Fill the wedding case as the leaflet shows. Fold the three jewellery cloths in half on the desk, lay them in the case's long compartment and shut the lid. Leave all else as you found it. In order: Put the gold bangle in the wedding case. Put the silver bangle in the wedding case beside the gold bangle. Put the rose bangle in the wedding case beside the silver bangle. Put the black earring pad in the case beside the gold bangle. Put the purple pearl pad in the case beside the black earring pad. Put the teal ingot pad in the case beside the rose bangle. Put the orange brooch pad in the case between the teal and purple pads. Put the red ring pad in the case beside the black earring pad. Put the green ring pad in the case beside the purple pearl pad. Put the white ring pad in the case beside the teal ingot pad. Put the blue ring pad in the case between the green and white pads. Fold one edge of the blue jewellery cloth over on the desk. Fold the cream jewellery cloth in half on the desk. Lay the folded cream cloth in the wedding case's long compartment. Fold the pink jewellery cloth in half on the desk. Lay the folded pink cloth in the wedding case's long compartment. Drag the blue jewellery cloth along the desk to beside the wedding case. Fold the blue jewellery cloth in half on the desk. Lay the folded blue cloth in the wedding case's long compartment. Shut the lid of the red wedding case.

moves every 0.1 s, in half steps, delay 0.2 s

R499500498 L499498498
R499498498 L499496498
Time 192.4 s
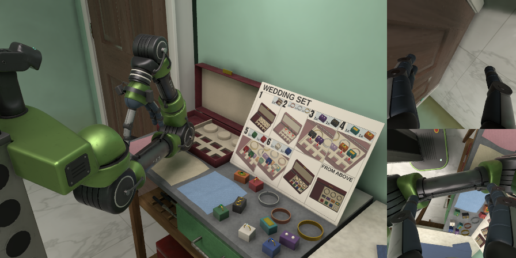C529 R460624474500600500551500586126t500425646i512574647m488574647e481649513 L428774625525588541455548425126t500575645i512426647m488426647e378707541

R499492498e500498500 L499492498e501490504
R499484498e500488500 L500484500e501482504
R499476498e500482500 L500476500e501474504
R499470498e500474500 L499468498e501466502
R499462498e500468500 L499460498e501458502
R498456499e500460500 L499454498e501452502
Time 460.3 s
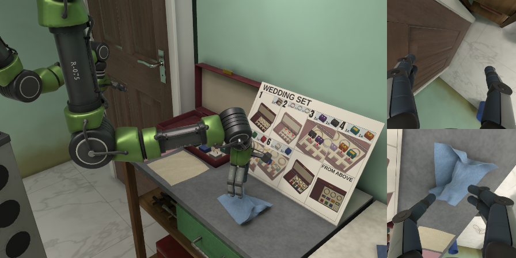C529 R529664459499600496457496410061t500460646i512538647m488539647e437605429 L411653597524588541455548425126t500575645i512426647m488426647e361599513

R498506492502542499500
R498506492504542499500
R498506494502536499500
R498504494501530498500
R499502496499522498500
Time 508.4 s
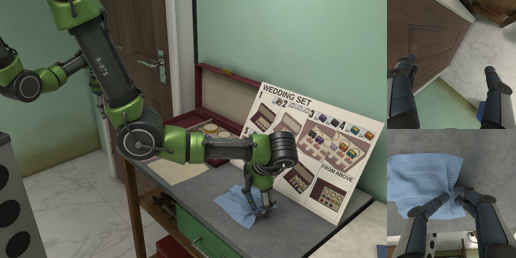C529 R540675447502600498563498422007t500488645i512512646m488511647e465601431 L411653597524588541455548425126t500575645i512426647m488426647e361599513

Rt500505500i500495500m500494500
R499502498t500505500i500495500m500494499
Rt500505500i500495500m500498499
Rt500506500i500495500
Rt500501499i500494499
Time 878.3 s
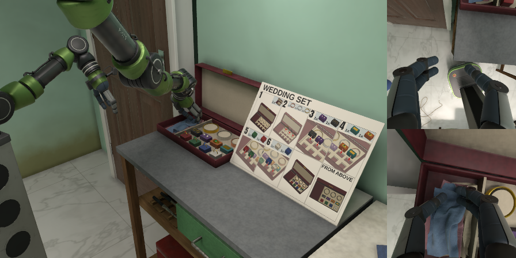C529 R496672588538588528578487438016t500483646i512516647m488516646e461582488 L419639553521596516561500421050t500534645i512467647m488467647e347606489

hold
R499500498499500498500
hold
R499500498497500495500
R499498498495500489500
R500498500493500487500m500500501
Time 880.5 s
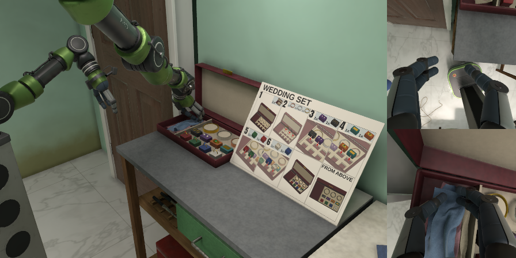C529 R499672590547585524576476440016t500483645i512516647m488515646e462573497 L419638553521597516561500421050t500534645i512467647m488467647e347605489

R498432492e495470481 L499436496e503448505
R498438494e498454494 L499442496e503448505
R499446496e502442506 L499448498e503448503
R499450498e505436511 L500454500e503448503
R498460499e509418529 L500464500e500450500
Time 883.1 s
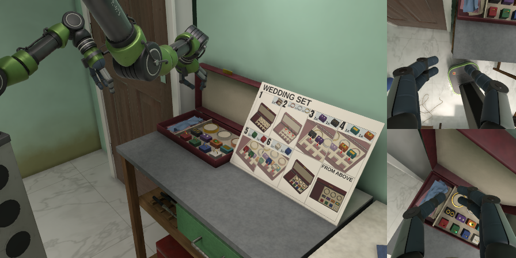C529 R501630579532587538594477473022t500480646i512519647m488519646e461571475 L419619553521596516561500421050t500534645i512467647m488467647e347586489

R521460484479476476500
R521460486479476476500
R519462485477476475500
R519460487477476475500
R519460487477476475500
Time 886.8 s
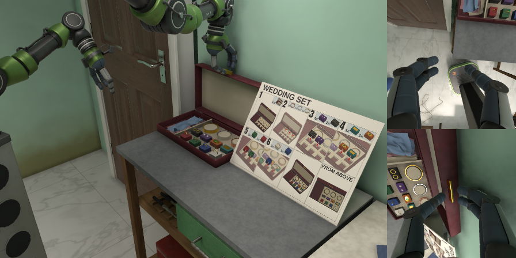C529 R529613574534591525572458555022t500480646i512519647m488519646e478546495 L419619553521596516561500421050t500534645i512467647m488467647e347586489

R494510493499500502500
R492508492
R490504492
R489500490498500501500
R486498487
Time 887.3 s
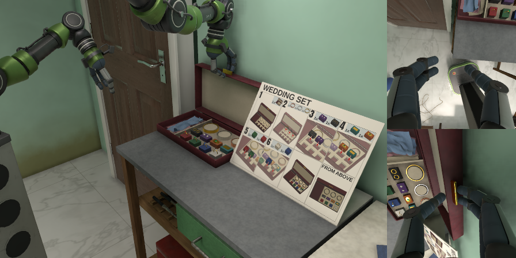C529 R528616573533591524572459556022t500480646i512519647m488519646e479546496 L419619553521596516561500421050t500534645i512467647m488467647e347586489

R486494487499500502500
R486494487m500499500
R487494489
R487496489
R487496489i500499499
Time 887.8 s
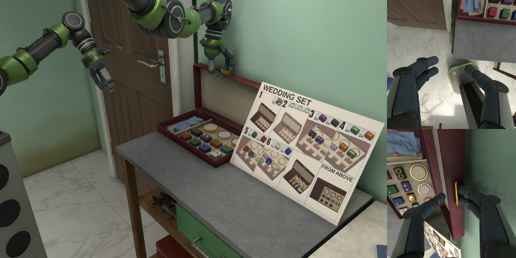C529 R526616572532592524573460556023t500480646i512520647m488520647e477549494 L419619553521597516561500421050t500534645i512467647m488467647e347586489

R487496489m500498500
R487496489
R489496488i500499500
R487496489
R487498489
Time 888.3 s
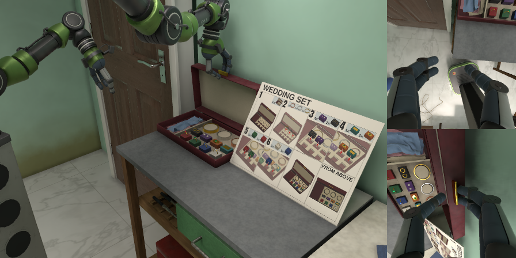C529 R524616570532592524573460556022t500480646i512519646m488519647e475553491 L419619553521597516561500421050t500534645i512467647m488467647e347586489

R487496489
R487498489
R487498489501500498500i500500501
R487498489i500500501
R489498490i500500499
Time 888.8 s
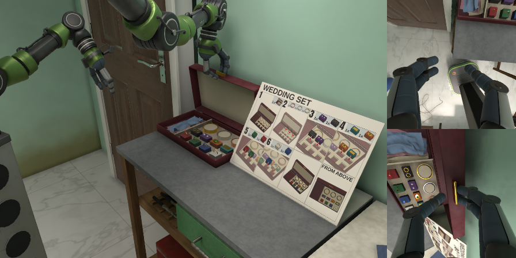C529 R521615568532592524573460556022t500480646i512519646m488519647e473556489 L419619553521597516561500421050t500534645i512467647m488467647e347586489

R492498492i500500499m500499499
R494498493
hold
R497498497
hold
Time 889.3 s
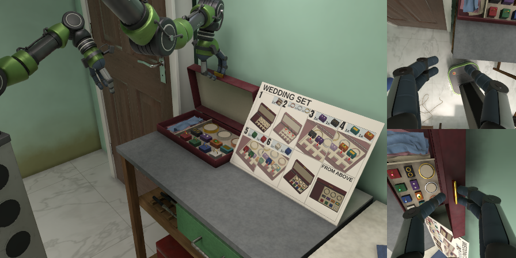C529 R519615566533591524572459556022t500480646i512519646m488519647e471559487 L419619553521596516561500421050t500534645i512467647m488467647e347586489

hold
Rt500505500i500496500m500501500
R497498497501500498500
R497496497t500505500i500496500
R495496495t500501500i500499500m500499500
R495496495501500498500t500503498i500498499m500497499
R494498493
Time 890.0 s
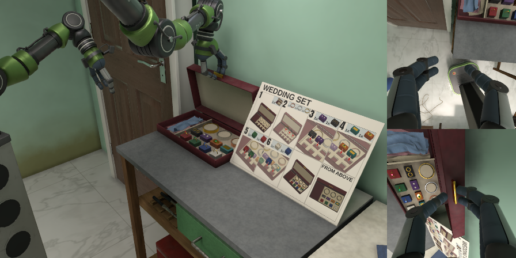C529 R519615566534591525572458556017t500485646i512517647m488520646e471560486 L419619553521596516561500421050t500534645i512467647m488467647e347586489

R492498494503500497500t500503499i500496499m500496500
R492500492503500497500t500502500m500497500
R490500492503500497500m500498500
R489500490503500497500t500501500
Rt500501500i500498500m500499500
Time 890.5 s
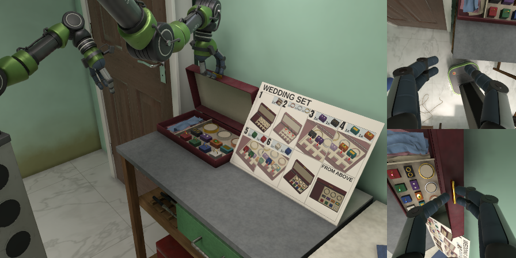C529 R518615565535590526571456555010t500488644i512515646m488516646e469562484 L419619553521597516561500421050t500534645i512467647m488467647e347586489

R495500495t500501500
Rt500501500m500499500
Rt500501500i500497499m500498500
Rt500501500
Rt500501500
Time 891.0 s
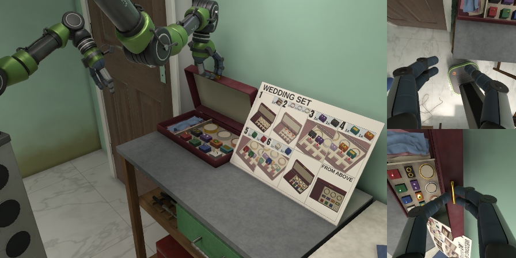C529 R517615564536589527571455554007t500490644i512514646m488514646e468564483 L419619553521596516561500421050t500534645i512467647m488467647e347586489

Rt500501500
R497500495499500498500t500501500i500498500m500499500
R492502492501500498500t500501500
R486502487
R481504484503500495500t500501500i500498500m500499500
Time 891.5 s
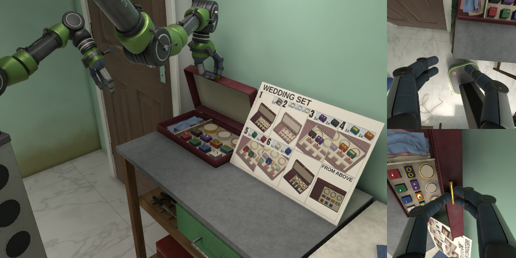C529 R517615564537589527570454554004t500491644i512512646m488513646e468564482 L419619553521596516561500421050t500534645i512467647m488467647e347586489

R478506481505500495500
R474510480504500493500
R471512477504500493500t500502499i500497499m500498499
R469514475506500492500
R468516473506500492500t500501500i500498499m500499500
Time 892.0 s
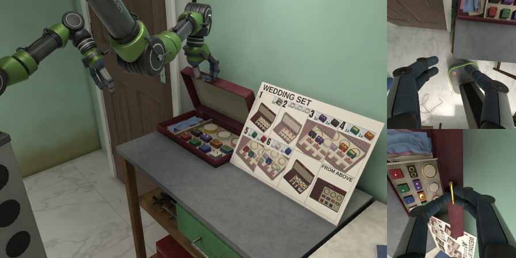C529 R513617561539587529569451553003t500492644i512511646m488512646e464569477 L419619553521596516561500421050t500534645i512467647m488467647e347586489

R468516473508500492500t500501500
R468518473508500490500
R469520475508500490500
R469522475508500490500
R469524475510500489500
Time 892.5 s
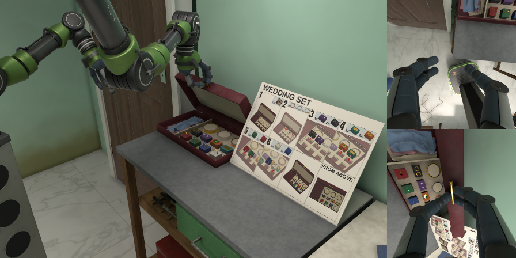C529 R505621556546582534565443550003t500492644i512511646m488512646e457576468 L419619553521596516561500421050t500534645i512467647m488467647e347586489

R469526475509500487500i500499500
R471526477511500487500
R472528478511500487500t500501500
R474528478511500487500
R474530478511500487500
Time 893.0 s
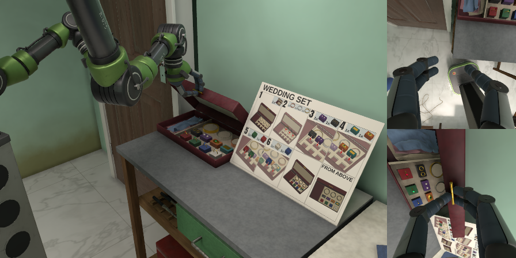C529 R499626551553575540559434546003t500492644i512511646m488512646e450581457 L419619553521596516561500421050t500534645i512467647m488467647e347586490

R474530478511500487500m500501500
R474530480511500487500t500499500i500499500
R474532480511500487500
R476532479511500487500i500500501
R477534481509500487500t500502500i500499500m500499500
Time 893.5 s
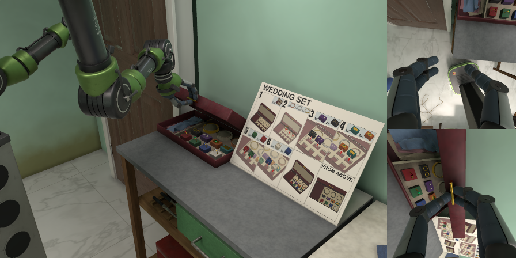C529 R493632546560566545552425540004t500491645i512511646m488512646e445584446 L419619553521596516561500421050t500534645i512467647m488467647e347586490

R478534481509500487500i500498499
R478536481509498487500
R479536483509498487500
R479538483510500489500t500501500i500499500
R481536484510500489500
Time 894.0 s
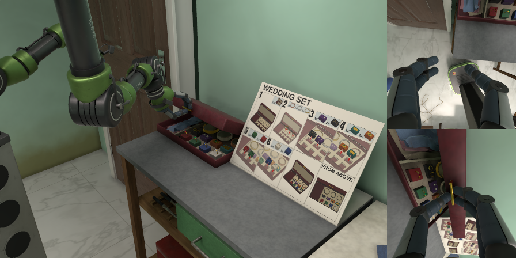C529 R489640542566556550544417535003t500491645i512511646m488512646e441585437 L419619553521596516561500421050t500534645i512467647m488467647e347586490

R482538486510500489500
R484536488510500489500t500500499
R486534487508500490500
R489530488506500492500
R490526492506500492500t500501500m500501500
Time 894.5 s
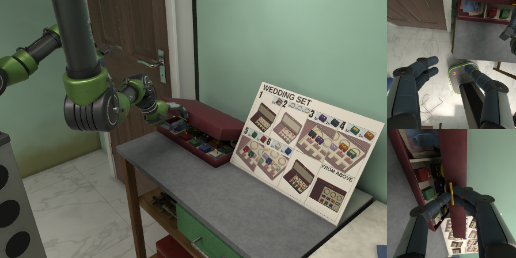C529 R485649540571547553537412528004t500490645i512511647m488512646e440586432 L419619553521596516561500421050t500534645i512467647m488467647e347586490

R490524492506498492500
R492520494
R495516495503500495500
R497512495503500497500
R497508497
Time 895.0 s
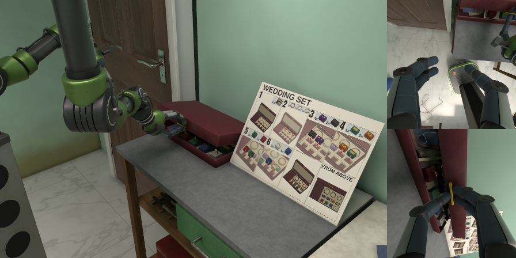C529 R483654538573541555532409525005t500490646i512511647m488512646e440586431 L419619553521596516561500421050t500534645i512467647m488467647e347586490

hold
hold
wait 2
R499502498501500498500
R498504499
R498508499
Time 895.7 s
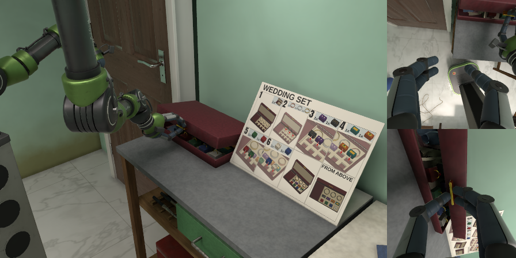C529 R483656538573539556531408524005t500490646i512511647m488513646e440586431 L419619553521596516561500421050t500534645i512467647m488467647e347586490

R497508497501500498500
R497510497
R497512497503500497500
R497512497503500497500
R497514495503500497500
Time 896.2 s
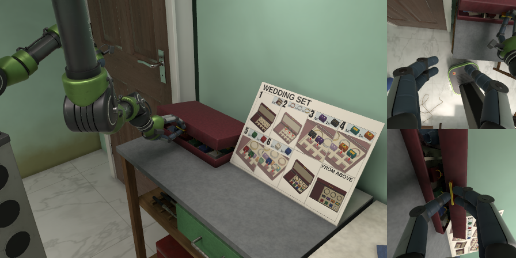C529 R482658538574537556529407523005t500490646i512511647m488513646e440586431 L419619553521596516561500421050t500534645i512467647m488467647e347586490

R497512497503500497500
R497514497
R497512497501500496500
R497512497501500496500
R497512497503500497500
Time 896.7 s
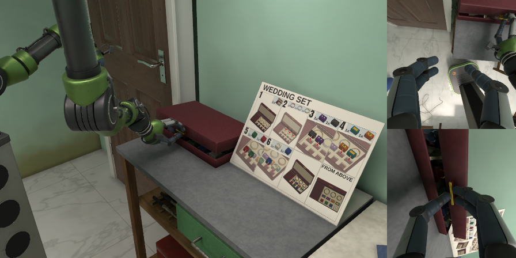C529 R482661537575534557527406521005t500490646i512511647m488513646e440586432 L419619553521596516561500421050t500534645i512467647m488467647e347586490

R497512497503500497500
R497510497
R497510497501500498500
R498508499
R498508499501500498500
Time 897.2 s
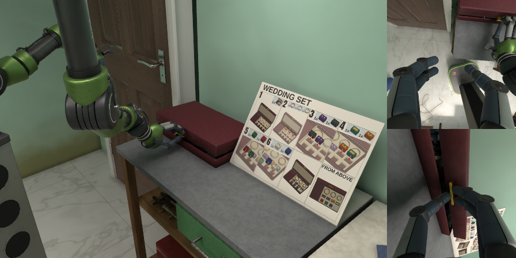C529 R482664537576531557525405519005t500490646i512511647m488513646e440586434 L419619553521596516561500421050t500534645i512467647m488467647e347586490

R499506498501500498500
R499506498
R498506499502500499500
R498506499
R499506498501500498500
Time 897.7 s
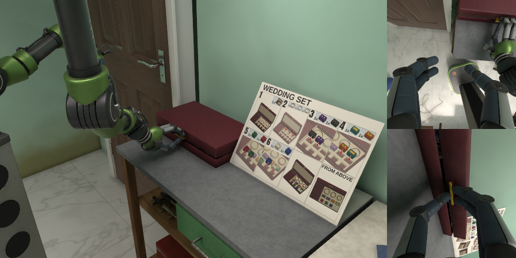C529 R481666537576530557524405518005t500490646i512511647m488513646e440586435 L419619553521596516561500421050t500534645i512467647m488467647e347586490

R499504498
R499504496
R497504497
hold
R499502498502500499500
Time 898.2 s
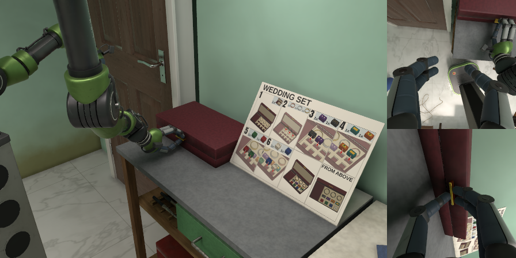C529 R481667537577528558523404517005t500490646i512511647m488513646e440586436 L419619553521596516561500421050t500534645i512467647m488467647e347586490

R499502498
R499504498i500499500
hold
R499504498
Rt500497500i500499499m500498500
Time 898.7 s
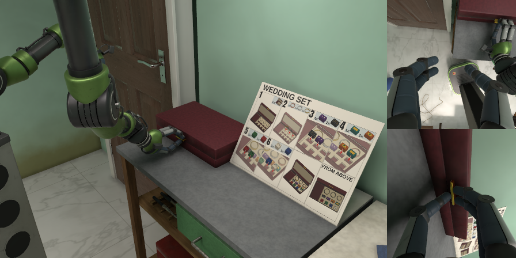C529 R481668537577528558522404517005t500490645i512512647m488513646e440586437 L419619553521596516561500421050t500534645i512467647m488467647e347586490

Ri500498499m500497500
R499498498i500497499
Rm500496500
Ri500496499m500496500
hold
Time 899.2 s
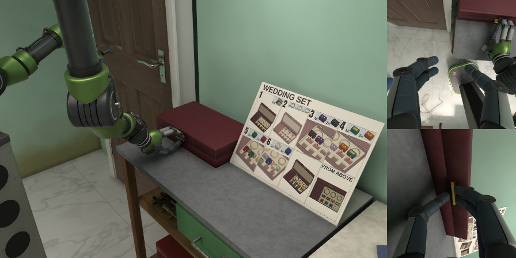C529 R481668537577528558522404517008t500488645i512513647m488513647e440586437 L419619553521596516561500421050t500534645i512467647m488467647e347586490

Rm500496499
Ri500496499
Rt500498500i500499499m500499499
R497498497
R494494493m500499499
R489488488i500499499m500499499
R484482486i500500499
R479476483i500501500m500501500
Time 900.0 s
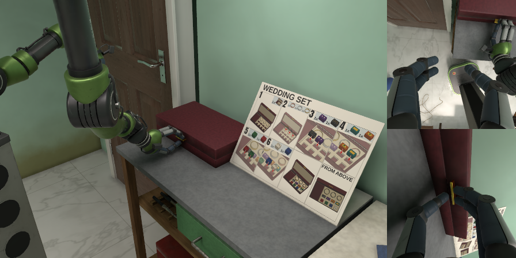C529 R481667537577528558522404517009t500486645i512512646m488512647e440586436 L419619553521597516561500421050t500534645i512467647m488467647e347586490

R479476485i500502501m500502500
R486484487
hold
hold
hold
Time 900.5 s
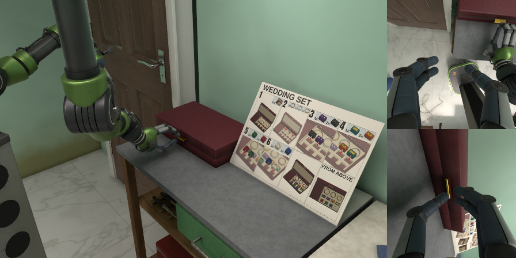C529 R477663534577528558522404517010t500486645i512513646m488512646e439586430 L419619552521596516561500421050t500534645i512467647m488467647e347586490

hold
R497494495498500501500t500497500i500503500m500503500
R495488489497500503500t500489500i500511500m500511500
R491480482495500505500t500481500i500519500m500519500
R489470472494500508500t500476500i500525500m500525500
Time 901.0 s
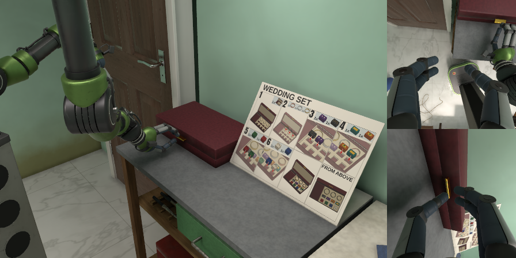C529 R477663533577528558522404517011t500485645i512514647m488513646e439586430 L419619553521596516561500421050t500534645i512467647m488467647e347586490

R484458463491500513500t500480500i500521500m500521500
R480450456489500515500m500513500
R479446452488500516500
R479444450488500516500i500502500
R479442450488500516500
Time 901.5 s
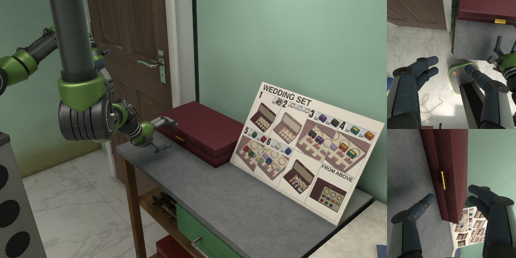C529 R474656527574537556530407523066t500458646i512541647m488541647e440585420 L419619553521597516561500421050t500534645i512467647m488467647e347586490

R479442450488500516500
R479444450488500516500
R479446452488500516500
R480452456489500515500
R484460463491500513500
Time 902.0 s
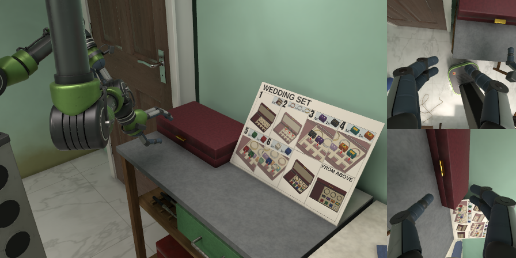C529 R469644516568552552541414532070t500456646i512543647m488543647e440583408 L419619553521596516561500421050t500534645i512467647m488467647e347586490

R489470474494502508500
R493480481495502503500
hold
hold
R499498498500500500500
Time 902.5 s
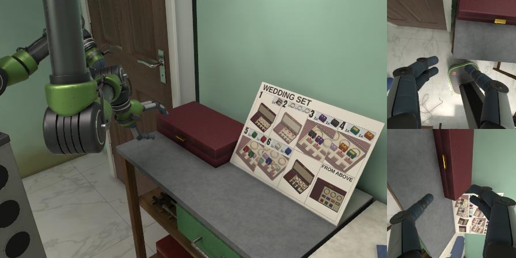C529 R466636508563561548548421537070t500456646i512543647m488543647e440582402 L419619553521596516561500421050t500534645i512467647m488467647e347586490

hold
hold
hold
R498498499
hold
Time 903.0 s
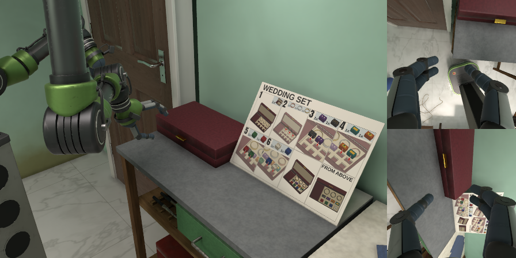C529 R466636508563561547548421538070t500456646i512543647m488543647e440582402 L419619553521597516561500421050t500534645i512467647m488467647e347586490

hold
hold
hold
hold
hold
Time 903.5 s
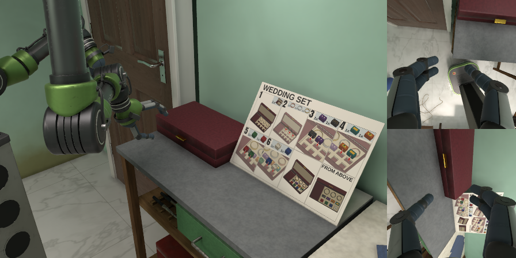C529 R466636508563561547548421538070t500456646i512543647m488543647e440582402 L419619553521596516561500421050t500534645i512467647m488467647e347586490

done
